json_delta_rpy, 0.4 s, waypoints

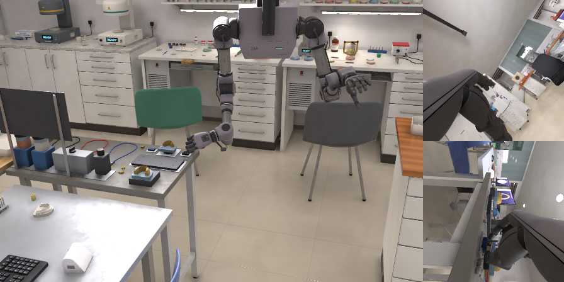R 289 -407 22, -23 -83 -51, 87 -41 27, 14, tips 15 26 124, 22 67 126, 5 43 74, -11 40 66, -27 37 59. L 559 338 376, 80 19 -57, -60 25 -76, 96, tips 15 12 123, 26 -105 124, 5 -106 125, -16 -106 122, -40 -102 103. Base. Camera 2286 -148 958, -91 -6 -40, -5 100 -3

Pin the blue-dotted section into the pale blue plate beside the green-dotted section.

{"right": {"position": {"x": 0.3, "y": 0.3, "z": 0.6}, "rotation": {"roll": 0.4, "pitch": 0.0, "yaw": -0.2}, "grip": 0.03, "thumb": {"thumb_x": 0.0, "thumb_y": 6.6, "thumb_z": 0.0}, "index": {"index_x": -0.4, "index_y": -10.5, "index_z": -0.6}, "middle": {"middle_x": 0.0, "middle_y": 0.0, "middle_z": -0.5}, "ring": {"ring_x": -0.2, "ring_y": 0.1, "ring_z": -0.4}, "little": {"little_x": -0.3, "little_y": -0.1, "little_z": 0.1}}, "left": {"position": {"x": -0.2, "y": 0.8, "z": 0.2}, "middle": {"middle_x": 0.0, "middle_y": 0.1, "middle_z": 0.0}}, "base": {"forward": -0.3, "left": 0.2, "turn_left": 0.0}}
